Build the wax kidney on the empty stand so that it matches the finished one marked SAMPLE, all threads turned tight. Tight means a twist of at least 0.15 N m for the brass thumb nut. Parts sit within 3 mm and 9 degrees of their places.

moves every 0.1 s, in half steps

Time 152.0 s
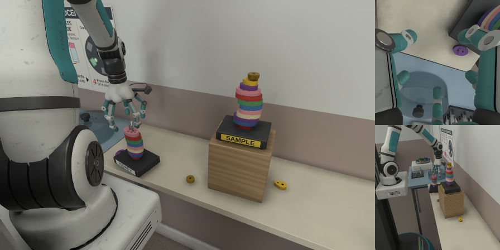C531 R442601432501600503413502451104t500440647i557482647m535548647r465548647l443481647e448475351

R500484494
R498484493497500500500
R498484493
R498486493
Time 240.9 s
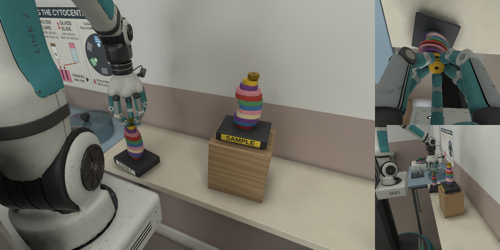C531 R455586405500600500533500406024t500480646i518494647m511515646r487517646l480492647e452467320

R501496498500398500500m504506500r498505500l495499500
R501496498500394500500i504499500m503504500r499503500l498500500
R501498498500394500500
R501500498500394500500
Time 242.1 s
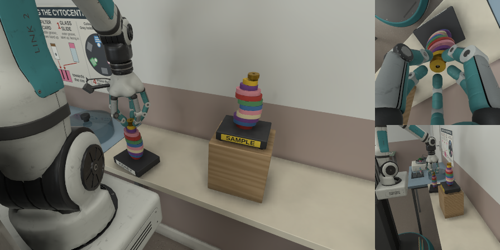C531 R455586405500600500544500590034t500475646i524492646m515520646r485520646l476492647e452467320

R501498498500394500500
R501500498500394500500
R501500498500394500500
R501498498500394500500
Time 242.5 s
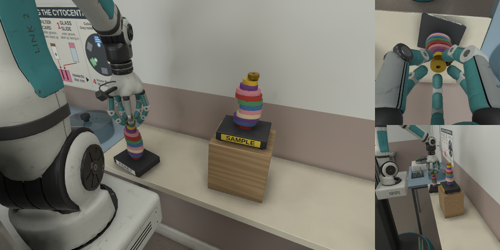C531 R455586405500600500467500594034t500475646i524492646m515520646r485520646l476492647e452467321

R500498497500394500500
R501498498500394500500
R501500498500396500500
R501500498500396500500
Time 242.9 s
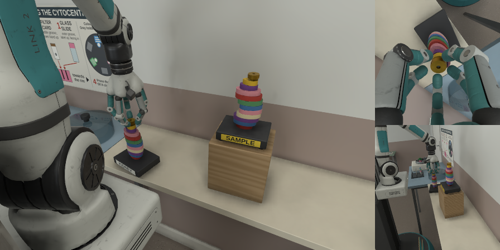C531 R455586405500600500410500543034t500475646i524492646m515520646r485520646l476492647e452467321

R501498498500394500500
R501498498500394500500
R501498498500394500500
R501500498500394500500
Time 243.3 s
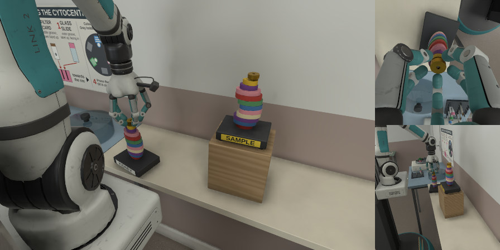C531 R455586405500600500406500466034t500475646i524492646m515520646r485520646l476492647e452467321

R503498497500394500500
R503498497500394500500
R501498498502396501500
R501500498502422501500
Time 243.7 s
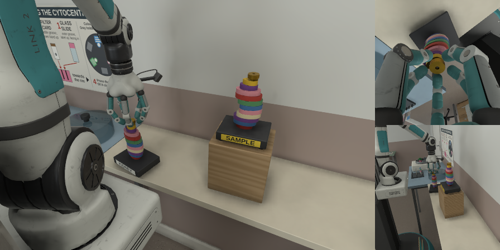C531 R455586405500600500458500409034t500475646i524492646m515520646r485520646l476492647e452467320

R501500498500464500500
hold
hold
hold
Rt500503500i497501500m498497500r502497500l503501500
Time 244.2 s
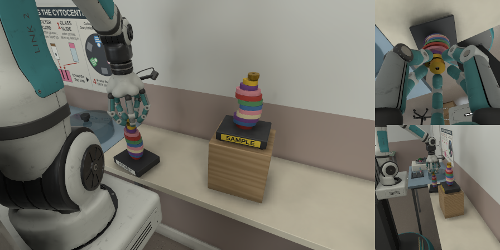C531 R455586405500600500472500404034t500475646i524492646m515520646r485520646l476492647e452467321

Rt500504500i496501500m497496500r503496500l505502500
Ri496501500m497496500
Rt500504500i495501500m497496500r503496500l505502500
Rt500504500i495502500m497496500r500499500l505502500
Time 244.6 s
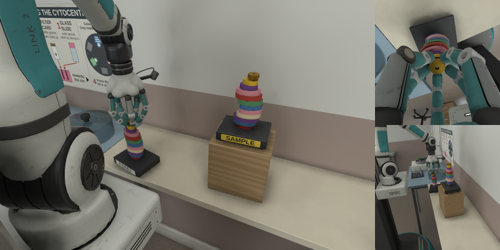C531 R455586405500600500472500404025t500479646i519494647m512516647r488517647l481494647e452467321

R501498498t500504501i495502500m499500500r500500499l503501500
Rt500504500i495502500r500500499l500500499
Rt500502499i496501498m496495497r504495498l506502497
Rt500506496i490503494m491488493r508489495l513504493
Rt500508495i488504492m490486492r509487493l516505492
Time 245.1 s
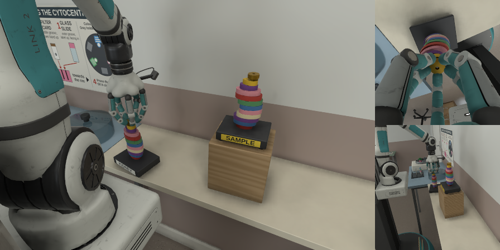C531 R455586405500600500472500404022t500482646i516495647m511515647r488516647l482494647e452467320

R501498498500526500500r508489493l514505492
R501500498500570500500m492488493
R501500498500598500500l514505493
R501500498502604501500i488506492m490488492r506488493l515505492
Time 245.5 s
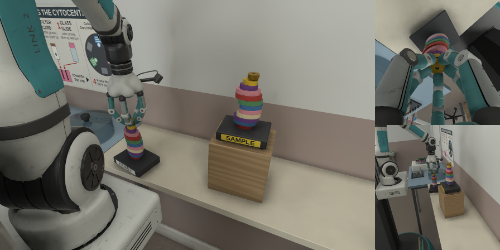C531 R455586405500600500442500418020t500483646i515494646m511514647r490516646l483495646e452467321

R501500498502606501500t500510494i485507490m488486490r507485491l517505490
R501500498500606500500t500511493i483508489m487485488r508484490l519505489
R501500498500606500500m487485489
R502500501500606500500t500511494i484508490r508484491
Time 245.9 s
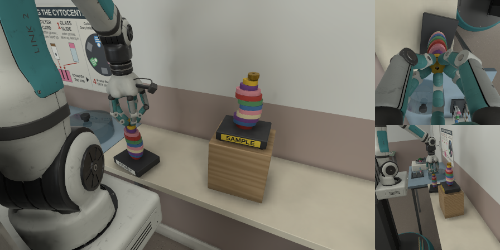C531 R455586405500600500400500493020t500483645i515494646m511514646r490516646l483494646e452467320

R502498501500606500500
R502498501500606500500
R502500501500606500500
R503500500500606500500
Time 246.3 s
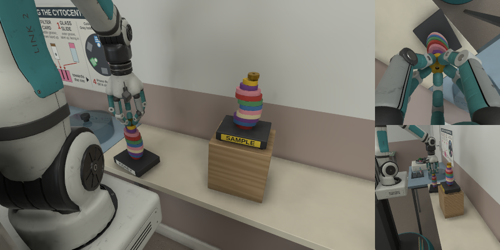C531 R454586405500600500419500558020t500482646i515494646m511514646r490515646l483494646e452467321

R504500501500606500500
R504500501500606500500i484509490r507484491
R504500501500606500500
R504500501500606500500
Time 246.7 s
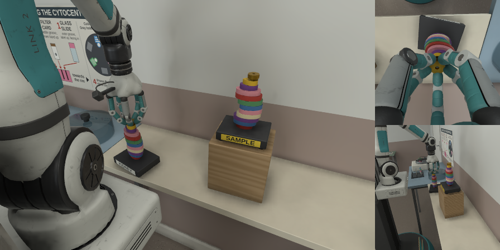C531 R454586405500600500484500599020t500482646i515494646m511514646r490515646l483494646e452467321

R504500501502604501500
R506500500502604501500
R506500500500606500500
R504500498500606500500
